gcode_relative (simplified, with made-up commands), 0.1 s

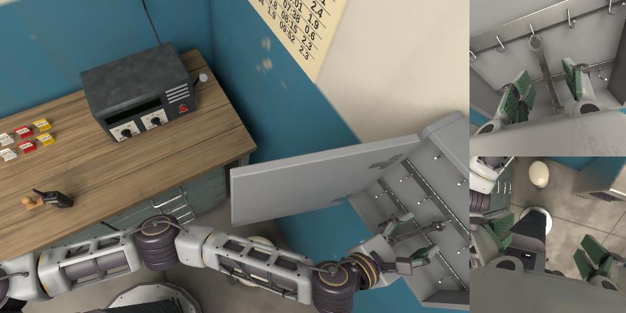R 419 -94 598, 0 0 -100, 0 -100 0, 112. L 889 -50 477, 98 0 -21, 0 -100 0, 61. Camera 503 30 1089, 20 38 -90, 89 -45 0

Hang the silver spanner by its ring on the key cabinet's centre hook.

T2 G91 G1 X-3.1 Y-0.4 Z0.1
